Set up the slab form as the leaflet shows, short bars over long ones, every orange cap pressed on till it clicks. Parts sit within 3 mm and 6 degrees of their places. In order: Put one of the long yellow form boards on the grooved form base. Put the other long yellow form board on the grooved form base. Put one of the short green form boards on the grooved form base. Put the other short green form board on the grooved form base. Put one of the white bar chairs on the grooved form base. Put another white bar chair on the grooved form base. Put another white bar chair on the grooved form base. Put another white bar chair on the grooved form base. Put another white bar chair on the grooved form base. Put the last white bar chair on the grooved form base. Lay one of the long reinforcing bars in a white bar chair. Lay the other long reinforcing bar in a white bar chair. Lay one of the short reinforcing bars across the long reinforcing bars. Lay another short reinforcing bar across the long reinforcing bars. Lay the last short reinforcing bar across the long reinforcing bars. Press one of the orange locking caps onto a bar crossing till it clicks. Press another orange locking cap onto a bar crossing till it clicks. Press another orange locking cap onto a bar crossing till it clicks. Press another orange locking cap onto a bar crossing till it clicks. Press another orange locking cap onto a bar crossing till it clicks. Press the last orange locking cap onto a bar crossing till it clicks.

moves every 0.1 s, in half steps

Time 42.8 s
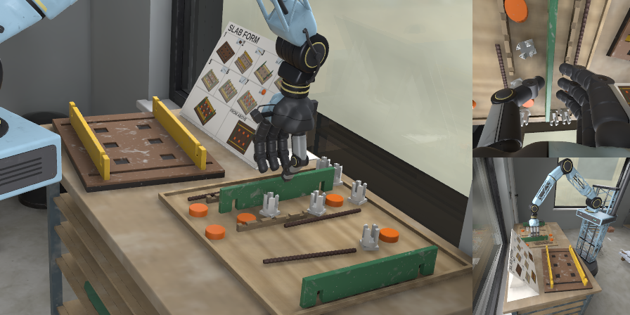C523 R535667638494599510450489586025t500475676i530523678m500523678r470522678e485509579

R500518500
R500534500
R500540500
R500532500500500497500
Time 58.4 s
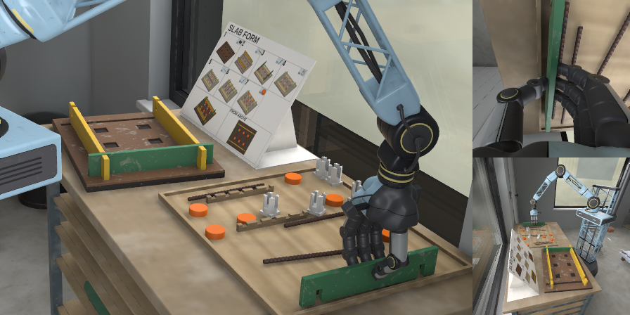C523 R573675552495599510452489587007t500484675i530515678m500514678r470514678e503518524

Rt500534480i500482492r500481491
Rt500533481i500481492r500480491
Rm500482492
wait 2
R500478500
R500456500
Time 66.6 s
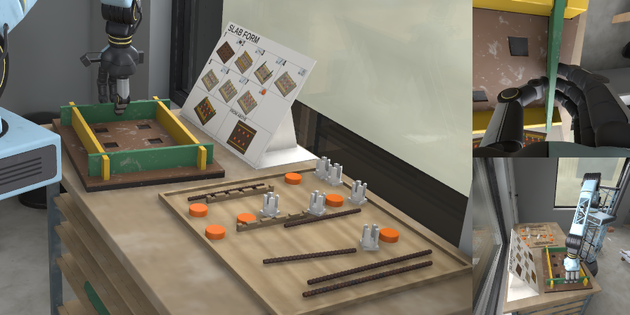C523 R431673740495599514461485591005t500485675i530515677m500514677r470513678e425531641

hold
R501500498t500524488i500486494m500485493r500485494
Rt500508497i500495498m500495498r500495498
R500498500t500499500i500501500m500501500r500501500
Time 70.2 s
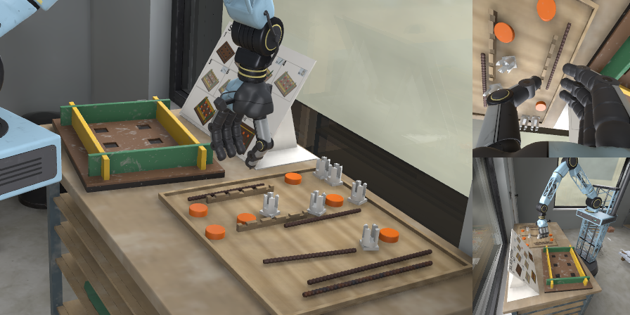C523 R515662640494600506430492571037t500469676i530529678m500529678r470529678e476501580

R567502420497492498500
R561502425497492498500
R555502434498494499500
R542502449498496499500
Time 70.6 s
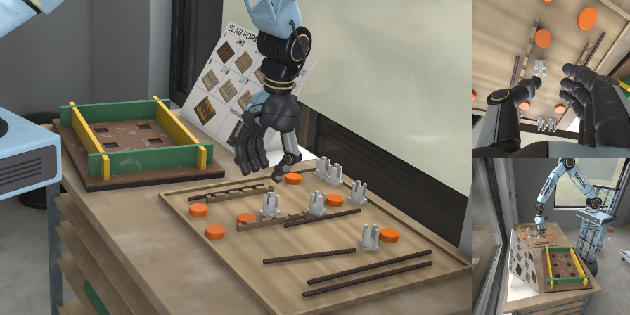C523 R528662624495600504426494567037t500469676i530529678m500529678r470529678e482501569

R528500468
R512500487500498500500
hold
R501500498
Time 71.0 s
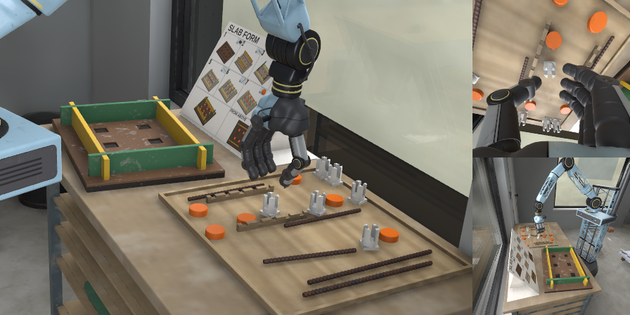C523 R530662621495600504425493566037t500469676i530529678m500529678r470529678e484502566

hold
hold
R498520499500498497500
R498540499
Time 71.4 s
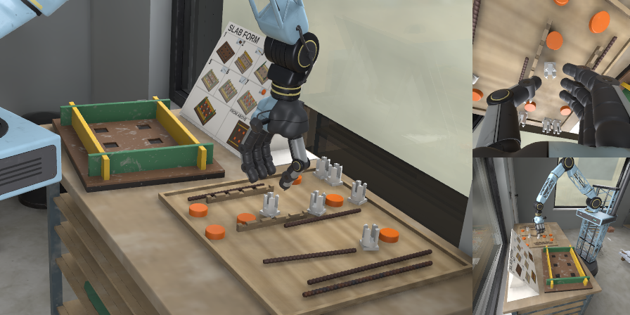C523 R530665621496600504425494566037t500469676i530529678m500529678r470529678e485502567

R498548499
R501544496
R500538497
R499532502
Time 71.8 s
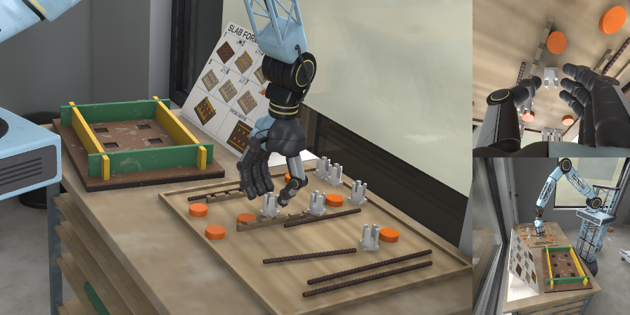C523 R530674621496600504425495566037t500469676i530529678m500529678r470529678e489508570

R499518502
R500506500
hold
hold
Rt500503500i500497500m500497500r500496500
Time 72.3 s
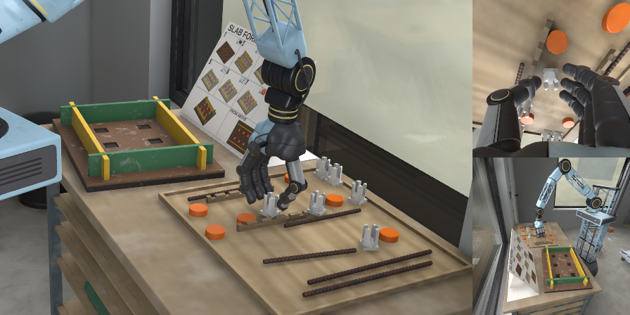C523 R530676621496600504425495566037t500469676i530529678m500529678r470529678e489510571

Rt500506500i500494500m500493500r500493500
Rt500510500i500491500m500490500r500490500
Rt500504500i500496500m500495500r500495500
Rt500501500i500496500m500499500r500495500
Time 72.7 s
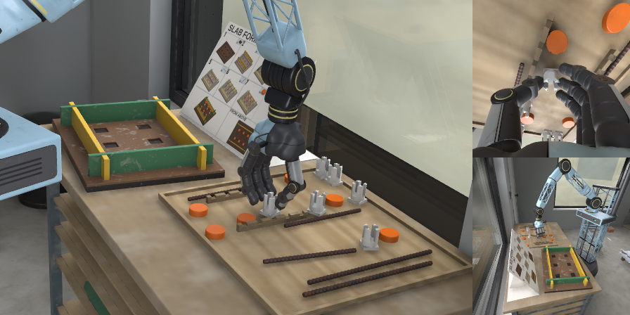C523 R530676621496600504425495566025t500475676i530522678m500523679r470521678e489510571

Rt500501499i500501500m500498499r500499499
Rt500514495i500494498m500491497r500493497
Rt500527489i500487496m500484495r500487495
Rt500535482i500482493m500479492r500483493
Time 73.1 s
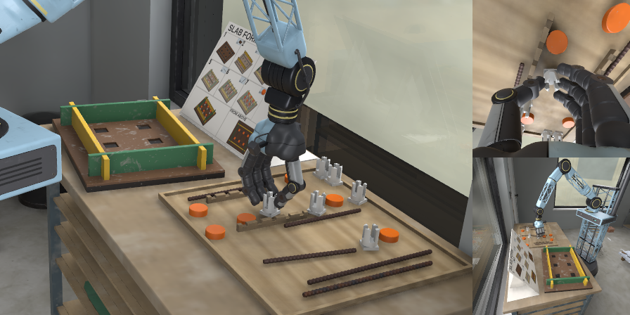C523 R530676621496600504425495566021t500480674i530517676m500524679r470514676e489510571

Rt500530485i500487495m500476491r500488495
Rt500522490i500493498m500469489r500493498
Rt500512495i500501501m500473491r500501501
Rt500506498i500505503m500475493r500505503
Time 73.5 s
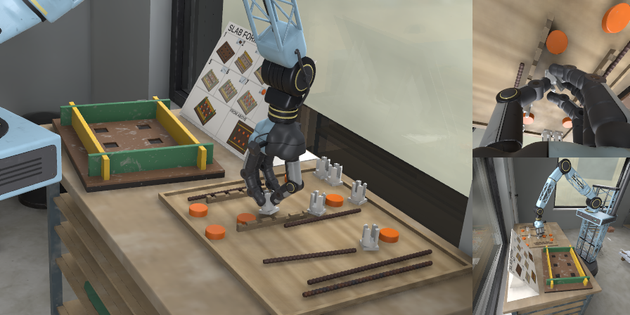C523 R530676621496600504425495566020t500488672i530504672m500531680r470503671e489510571

Rt500502500i500508503m500478494r500507504
Rt500498502i500509504m500482495r500508504
R500490500t500497502i500508503m500485496r500508503
R500470500
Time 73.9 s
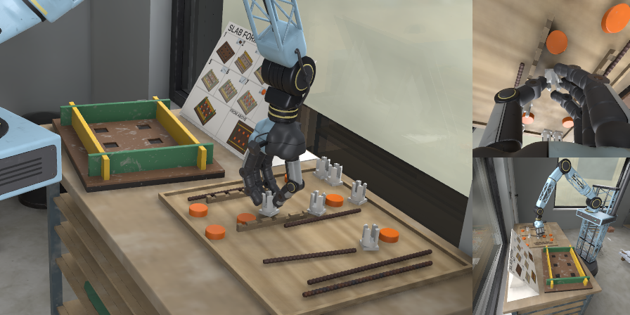C523 R530675621496600504425495566022t500480676i530514676m500525679r470511676e489509570

R500450500t500500499i500504501m500490497r500505501
R498438499t500501499i500503501m500492498r500503501
R493432507m500492498
R482426522499502502500t500505498i500501500m500491497r500500501
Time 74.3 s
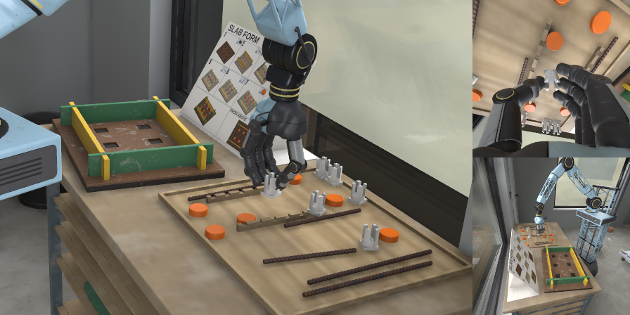C523 R529663622496600504425495566023t500477676i530518677m500523679r470516677e484501567

R464440543499506502500t500507498i500499500m500491497r500499500e454464519
R447472568500510500500t500509497i500497499m500490497r500497499
R436496582500512500500t500508498i500498499r500498499
R434502585500512500500
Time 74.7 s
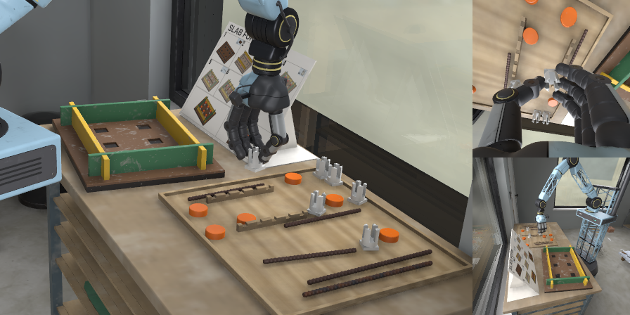C523 R519655635496600504429495570022t500478676i530516677m500523679r470514677e475496574

R433500583500512500500t500508497m500489496
R432502584500512500500t500509497i500499500m500488496r500499500
R434502586502514501500t500510497
R433502583502514501500t500511496i500498499m500486495r500498499
